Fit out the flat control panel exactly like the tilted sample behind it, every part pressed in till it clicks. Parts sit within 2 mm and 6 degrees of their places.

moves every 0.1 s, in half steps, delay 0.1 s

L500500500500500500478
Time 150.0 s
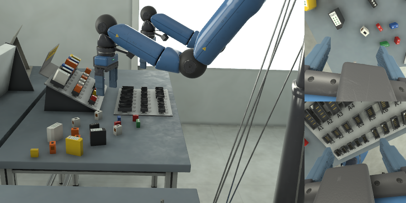C520 R498603648500600500533500595094e572569628 L463603550500600500533500595094e536569528

R516500506501504504500 L505502488500488500500
R540498519502510510500 L513506470500470502500
R568496533505518513500 L523512449501448504500
R590494542506524515500 L529518431501430504500
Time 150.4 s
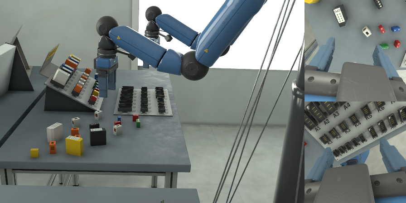C520 R504603651495600501537500593094e576572628 L465604546499600500517500599072e538570527

R604496547505526513500 L533520422500420502500
R606498548504528509500 L534522418500416500500
R605500551504528507500 L532524418500416498500
R605500551503528505500 L532526418501416496500
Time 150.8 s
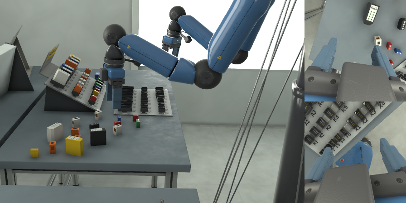C520 R526602661486599507555502583094e596579626 L472609528498600500457499590072e547575520

R605500551503528503500 L532524418501416496500
R605500551504528501500 L532524418499418496500
R600500548504528499500 L529520425498424499500
R586502541502524500500 L526518436498434500500
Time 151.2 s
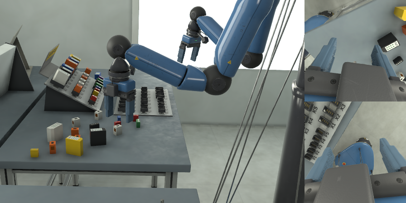C520 R549602672485598512572502570094e611582621 L479614511501600500412501548072e554578514

R568502533502518500500 L519514450500448502500
R549500525502514500500 L513512462500462502500
R529500518 L507506478498476500500
L502502491
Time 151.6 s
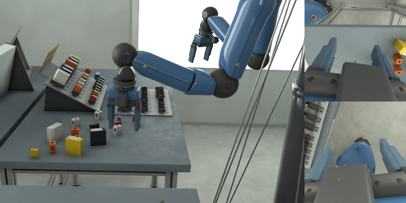C520 R563602679486598515580502560094e616582617 L483617500500600500401500512072e559579511

R502502501 L500500500
L500500500500500500500
R500500500500502500500
B502499498
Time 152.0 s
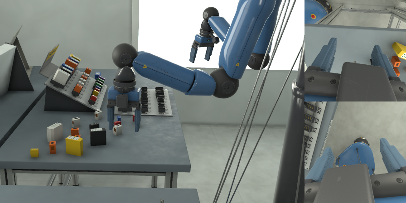C520 R563602679487598515580502560094e617582617 L483617500500600500401500511072e559580511

B507497494
B514494489
B520492484
L496502507 B526489479
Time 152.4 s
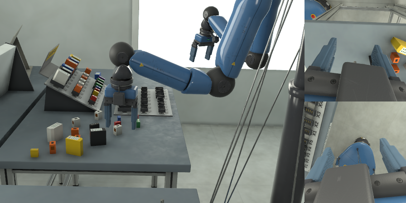C520 R564601683487598516582502557094e615582619 L479617505500600500401500514072e556579514

B530487475
B533485472
B535485471
L502498500 B536484470
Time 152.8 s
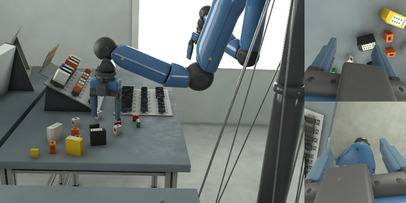C520 R562602698488598516586502551094e609582629 L463617528500600500402500521072e543580528

B535485471
B532486473
B528487476
B525489479
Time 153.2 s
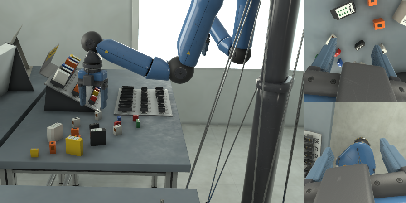C520 R562602713490598517590502543094e604582640 L449617552500600500405500530072e528580547

B519492484
B512495489
B505498495
hold
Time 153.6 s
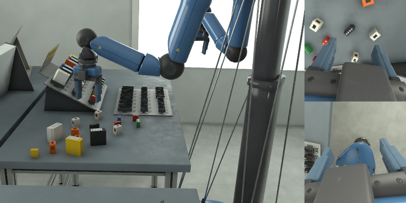C520 R563602722491598517592502539094e601582648 L444617566500600499406500534072e521580558

hold
hold
hold
hold
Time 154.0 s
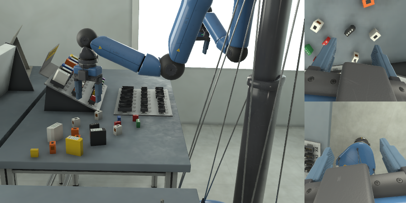C520 R564602720491598518592502539094e601582648 L444617564500600500406500534072e521580558

hold
hold
hold
hold
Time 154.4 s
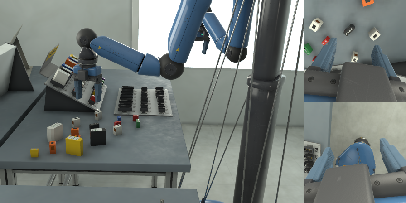C520 R563602721491598518592502539094e601582648 L444617565500600500406500534072e521580558

R500506500e500508500 L500508500e500508500
R500524500e500524500 L500522500e500524500
R500540500e500538500 L500538500e500538500
R500546500e500542498 L500546500e500542500
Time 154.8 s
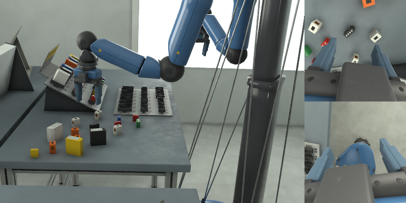C520 R564606721491598518592502539094e601585648 L444621565500600500406500534072e521582558

R500544500e500542500 L500544500e500542500
R500534500e499542502 L500534500e498540500
R500518500e499526502 L500518500e498526500
hold
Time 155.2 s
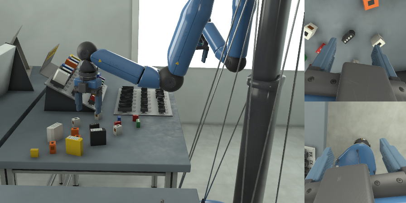C520 R563614721491598518592502539094e601595648 L444630565500600500406500534072e521592558

hold
L502502500
hold
hold
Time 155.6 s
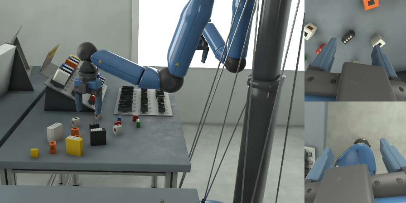C520 R563614721491598518592502539094e601595648 L444630565500600500406500534072e521592558

L498500482
L495500456
L494500423
L492500397
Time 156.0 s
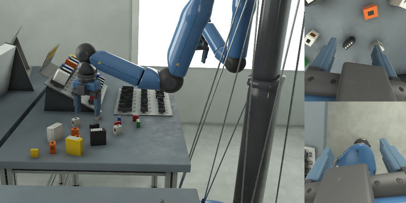C520 R563614721491598518592502539094e601595648 L443630558500600500406500534072e521592557

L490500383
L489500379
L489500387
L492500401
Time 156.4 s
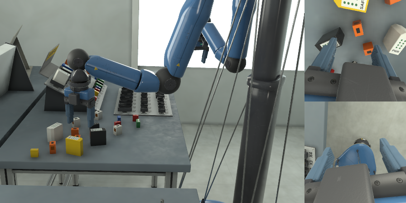C520 R563614721491598518592502539094e601595648 L441630533500600501406500534072e517591551

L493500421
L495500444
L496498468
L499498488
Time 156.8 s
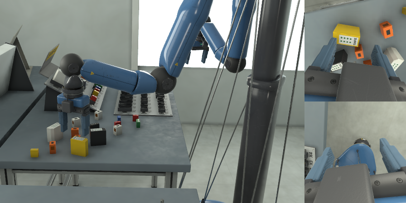C520 R563614721491598518592502539094e601595648 L440630517500600500406500534072e513589545

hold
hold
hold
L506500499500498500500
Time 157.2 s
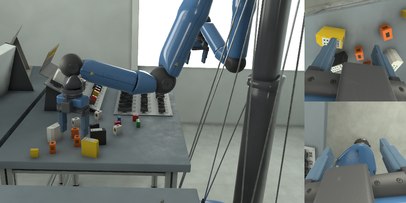C520 R563614721491598518592502539094e601595648 L440630517500600500406500534072e513589544

L530502495
L553504491500498500500
R502500500 L564520491
L558538492500498500500
